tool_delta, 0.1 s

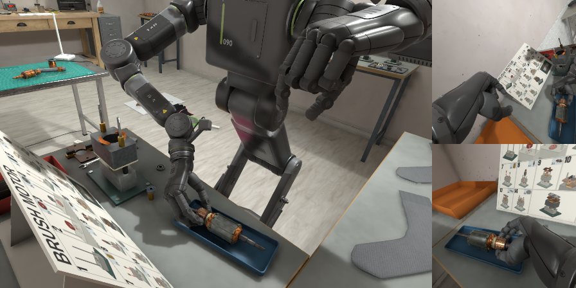R -4 454 429, 59 71 -39, -55 0 -84, 25, tips 15 25 124, 24 66 125, 6 65 125, -10 41 62, -21 40 56. L 115 125 313, -30 95 -6, 93 31 19, 18, tips 15 -24 125, 15 -70 125, 7 -44 75, -10 -40 66, -21 -39 60. Base. Camera 1303, 3 52 85, 100 -6 0

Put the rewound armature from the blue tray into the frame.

R500500500500500500485t502521494i498490497m500490496r500500497l501501498 L500500500500500500499t500501500i500501500m500500499r500500500l501500499 B500500500
